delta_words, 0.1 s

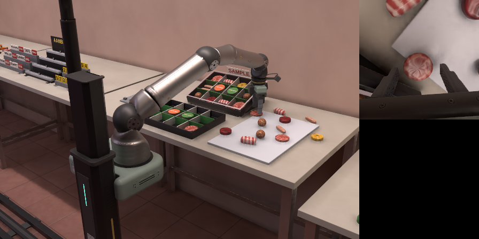R 347 715 1801, 0 100 0, 11 1 -99, 72. Base. Camera 762, -1 39 92, 100 3 0

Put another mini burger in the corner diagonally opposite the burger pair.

R left 1 down 3 away 1
